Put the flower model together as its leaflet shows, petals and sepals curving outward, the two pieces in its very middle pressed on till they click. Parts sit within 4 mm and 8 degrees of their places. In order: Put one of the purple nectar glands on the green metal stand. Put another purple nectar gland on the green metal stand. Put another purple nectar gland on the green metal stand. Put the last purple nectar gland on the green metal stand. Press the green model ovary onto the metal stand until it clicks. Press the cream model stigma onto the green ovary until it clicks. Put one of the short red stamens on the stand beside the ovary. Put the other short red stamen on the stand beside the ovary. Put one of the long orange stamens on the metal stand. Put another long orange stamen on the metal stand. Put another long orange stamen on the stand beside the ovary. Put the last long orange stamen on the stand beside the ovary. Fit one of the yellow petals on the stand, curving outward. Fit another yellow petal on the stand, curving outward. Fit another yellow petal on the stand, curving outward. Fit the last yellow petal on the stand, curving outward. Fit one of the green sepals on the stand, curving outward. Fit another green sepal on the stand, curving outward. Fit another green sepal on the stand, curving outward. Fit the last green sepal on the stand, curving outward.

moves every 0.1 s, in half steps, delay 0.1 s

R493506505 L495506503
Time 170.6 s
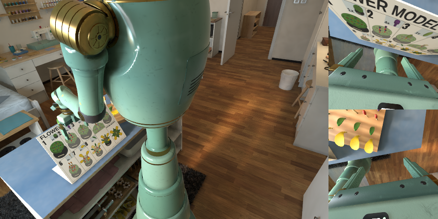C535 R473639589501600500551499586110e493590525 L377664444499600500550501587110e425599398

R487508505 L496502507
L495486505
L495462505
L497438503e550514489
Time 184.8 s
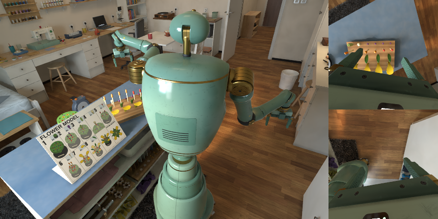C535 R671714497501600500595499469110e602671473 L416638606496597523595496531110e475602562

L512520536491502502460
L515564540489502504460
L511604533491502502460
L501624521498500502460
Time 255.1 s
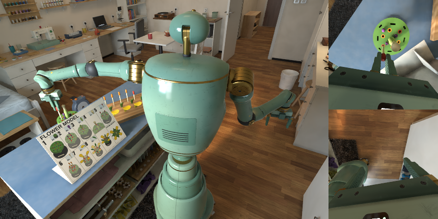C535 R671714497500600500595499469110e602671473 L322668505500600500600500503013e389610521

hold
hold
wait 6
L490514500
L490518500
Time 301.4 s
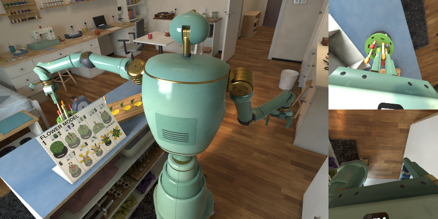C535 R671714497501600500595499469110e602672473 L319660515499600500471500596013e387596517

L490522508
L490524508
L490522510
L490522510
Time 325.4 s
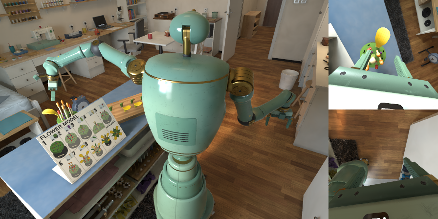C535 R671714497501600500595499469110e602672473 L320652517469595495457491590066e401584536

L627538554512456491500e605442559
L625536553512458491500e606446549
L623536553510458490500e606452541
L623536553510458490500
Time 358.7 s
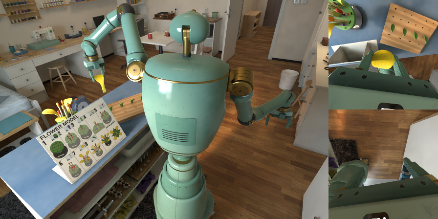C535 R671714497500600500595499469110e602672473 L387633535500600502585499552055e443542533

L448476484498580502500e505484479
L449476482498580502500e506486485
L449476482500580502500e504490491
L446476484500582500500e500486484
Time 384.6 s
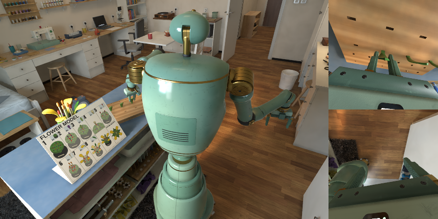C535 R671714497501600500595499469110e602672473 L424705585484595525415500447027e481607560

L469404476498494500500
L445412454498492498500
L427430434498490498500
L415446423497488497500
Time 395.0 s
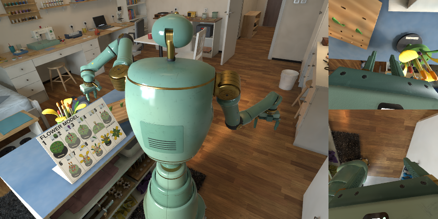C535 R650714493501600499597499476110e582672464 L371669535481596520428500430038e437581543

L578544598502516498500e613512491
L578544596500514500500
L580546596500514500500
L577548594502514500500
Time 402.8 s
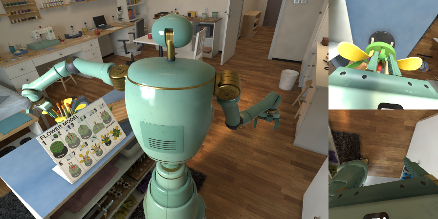C535 R650714493500600500597499476110e582672464 L317677499514597522416500555027e369598504

L497520505
L495522505500500498500
L495522505
L495522503
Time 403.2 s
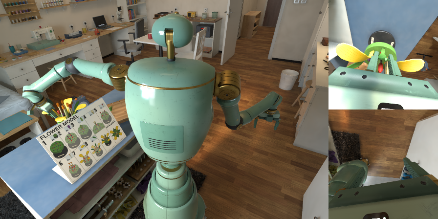C535 R650714493500600500597499476110e582672464 L318678499514596523416499555027e369598503

L495522505
L493522505
L493524505
L495524505
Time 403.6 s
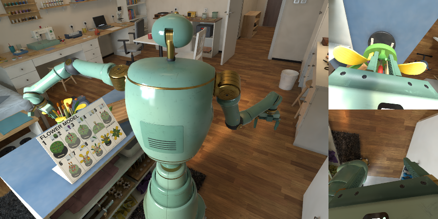C535 R650714493500600500597499476110e582672464 L318681499514596523416499555027e369599503

L495522505
L495518505
hold
hold
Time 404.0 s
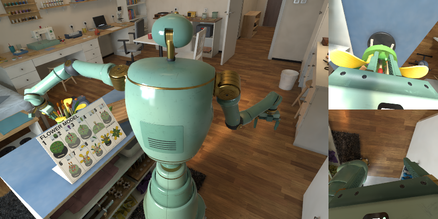C535 R650714493500600500597499476110e582672464 L318683499514596524416499555027e368600502

L495512505498500498510
L495512505498500498507
hold
L495500505
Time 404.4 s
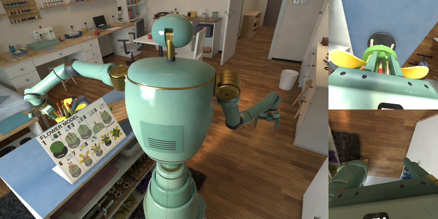C535 R650714493500600500597499476110e582672464 L318683499514596523416499554034e368600502

L495484505
L495452505
L495418505
L498392508
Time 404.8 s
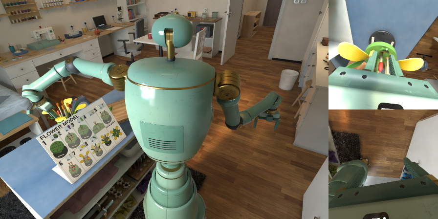C535 R650714493501600500597499476110e582672464 L318675499514596523416499554034e370598504

L505384513498496500500
L529404535495484497500
L559442563491470496504
L582486582487460495500
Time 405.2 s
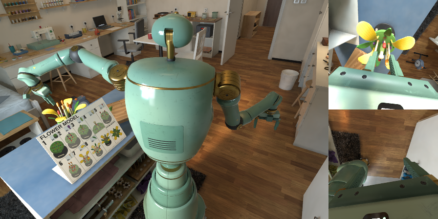C535 R650714493501600500597499476110e582672464 L323653503513597522412501548034e376586512

L590520589486456497500
L591542587486456497500
L589550584487458495500
L587552584486458497500
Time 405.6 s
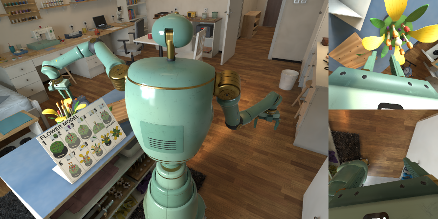C535 R650715493501600499597499475110e582672464 L341656521508598517402504518038e396582530

L589552584488458497500
L589552584490456500500
L587550584490458500500
L587550586490458500500
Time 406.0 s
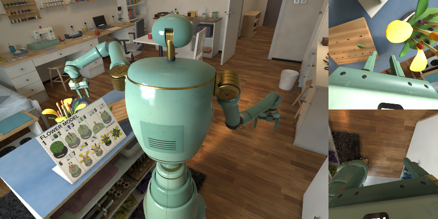C535 R650714493501600499597499476110e582672464 L360666537504599511401505487038e416585541

L587550586489458502500
L584558581491458502500
L579570578493460503500
L562590561496470501500
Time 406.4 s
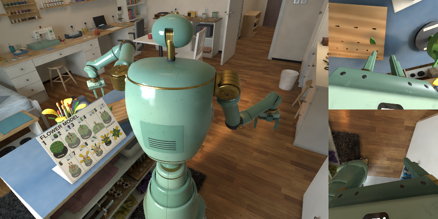C535 R650714493501600499597499476110e582672464 L376674551500600506408502461038e436590545

L540606542498480502500
L519600523
L506578512500496500500
L499552506
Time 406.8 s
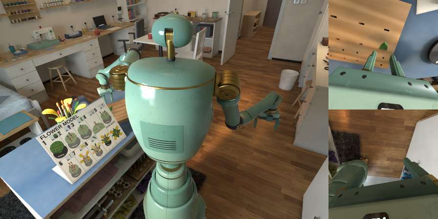C535 R650714493501600499597499476110e582672464 L386695560498600503415500447038e442603545

L497530505
L499516506
hold
hold
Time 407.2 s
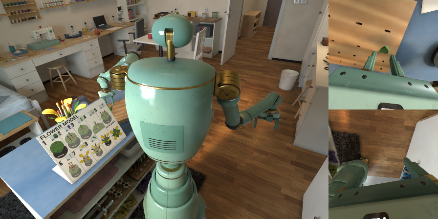C535 R650714493500600500597499476110e582672464 L386700560498600503416500446038e441608545

hold
hold
hold
L497506505
hold
hold
L499506506
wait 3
L499520504
L499532504500500500500
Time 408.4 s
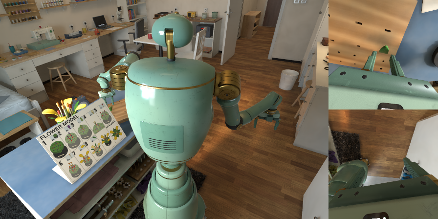C535 R650714493501600500597499476110e582672464 L386700561498600503416500446038e441608545

L499540506
L499538504
L499528504
L497518503500500500462
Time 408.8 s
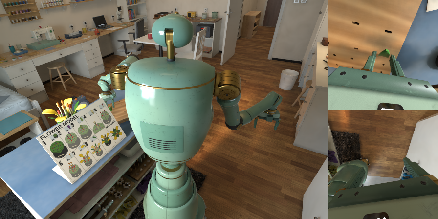C535 R650714493500600500597499476110e582672464 L386706561498600503416500446038e440613545

L499510506
hold
hold
hold
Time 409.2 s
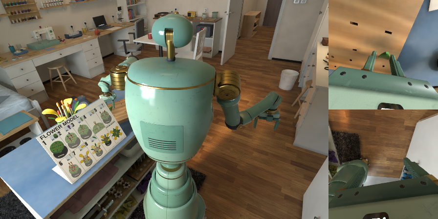C535 R650714493500600500597499476110e582672464 L386708561497600503416500446038e440614545

L497506505500500500500
L497504505
L499490506
L499470506
L497440503500502500500
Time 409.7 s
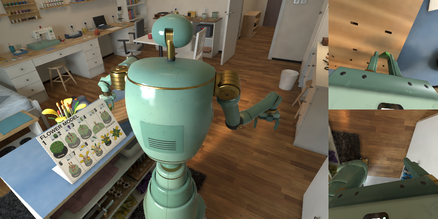C535 R650714493500600500597499476110e582672464 L386708561497600503416500446027e440613545

L492420500500508500500
L471410491498528500500
L451414482496550501500
L432428474496566501500
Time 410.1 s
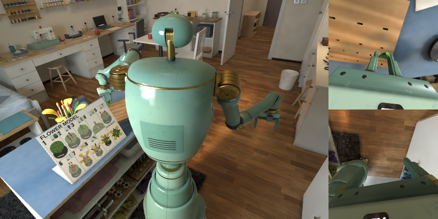C535 R650715493500600500597499476110e582672464 L384691560497600504411499454027e442602545

L425444470496574501500
L421450469496578501500
L423454470498578502500
L421454469498580502500
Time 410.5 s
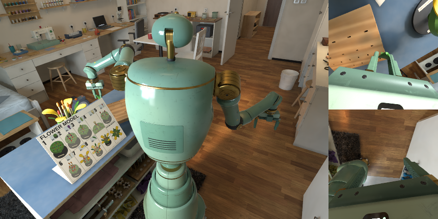C535 R650714493500600500597499476110e582672464 L370676553498600503400498503027e433596545

L421454469498580502500
L421452469496578501500
L421454469496578501500
L421454469498578502500
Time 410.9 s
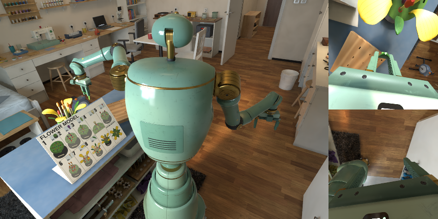C535 R650714493500600500597499476110e582672464 L354665545498600502418497557027e420594543

L421454469498578500500
L421454469498578500500
L421454469498578502500
L418454471498580502500
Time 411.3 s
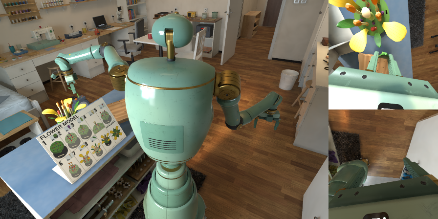C535 R650714493500600500597499476110e582672464 L338655538499600501461499592027e405591537

L418456471498578500500
L416464471498578500500
L416484472498576500500
L423526476498570500500
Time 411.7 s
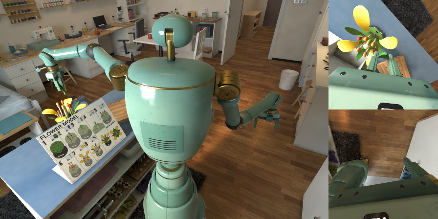C535 R650715493500600500597500476110e582672464 L325645531500600501510499600027e390589527

L434570483498558500500
L456604494500534502500
L476616505e518540527
L489600512e527524533
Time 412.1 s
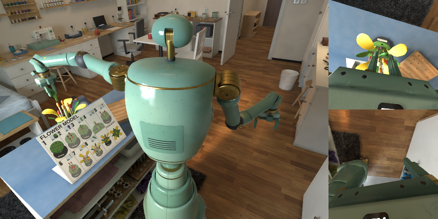C535 R650714493500600500597499476110e582672464 L312652525500600500553500585027e378598517

L491572510e527516533
L492544508e529500535
L490530506
hold
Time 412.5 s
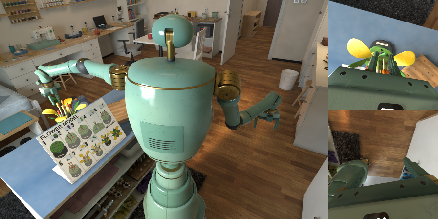C535 R650715493500600499597499476110e582672464 L311669525499600500555501584027e378606516

L490514508498500498500
hold
hold
L490510508
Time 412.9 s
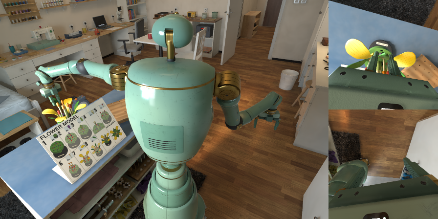C535 R650714493500600500597499476110e582672464 L311670525499600500555501584027e377606516

hold
L490510506
hold
L490510506
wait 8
L488512506
hold
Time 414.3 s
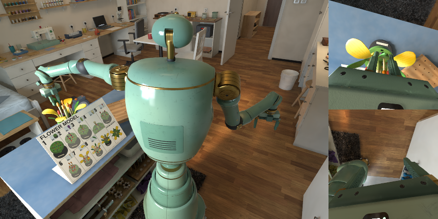C535 R650714493500600500597499476110e582672464 L311670525499600500555500584027e378606516

hold
hold
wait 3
L492520506493504496500
L494528507487508495500
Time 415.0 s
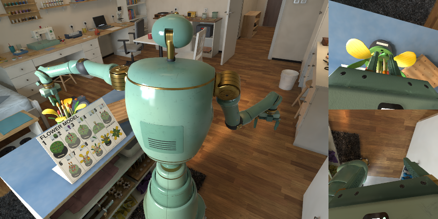C535 R650714493500600500597499476110e582672464 L311670525499600500555500584027e377606516

L492538506489508495500
L490540508495504497500
L489536512
L489528514
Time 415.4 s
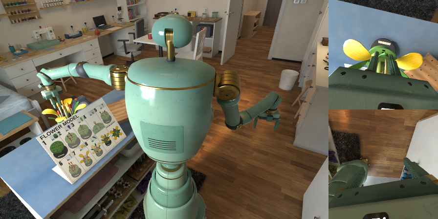C535 R650714493500600500597499476110e582672464 L312675524501600494557505582027e376609514

L488520516498502500500
hold
hold
hold
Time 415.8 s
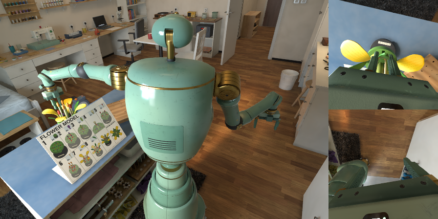C535 R650714493500600500597499476110e582672464 L312676524501600493557505582027e376611514

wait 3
L489516514
L489518514
L487522513
L487524513
L487526513
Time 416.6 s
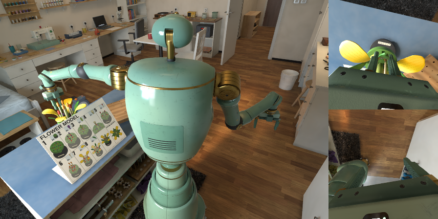C535 R650714493500600500597499476110e582672464 L312677524501600493557505582027e376611514

L488526516
L488526516
L488526516
L486526515
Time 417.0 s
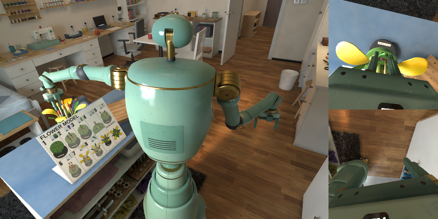C535 R650714493500600500597499476110e582672464 L312679524501600493557505582027e376613513

L486526515
L487526513
L487524513
hold
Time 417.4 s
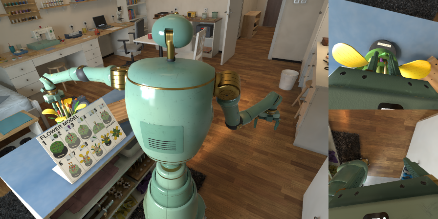C535 R650714493500600500597499476110e582672464 L312682524500600493557505582027e376615512

hold
L487516513
hold
L487516513498502498510
L486514515498502498507
hold
L487516513500502498500
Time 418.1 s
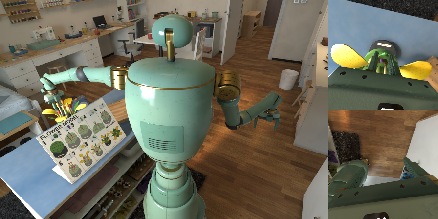C535 R650714493501600500597499476110e582672464 L312683524501600493557506582027e375615512

L487516513
hold
hold
hold
L486508515
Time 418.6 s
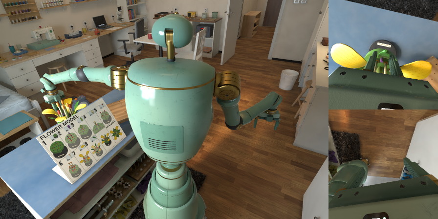C535 R650714493500600500597499476110e582672464 L312683524501600493557505582034e376615512

L486490515
L487460513498502498500
L487422513
L495394505498500498500
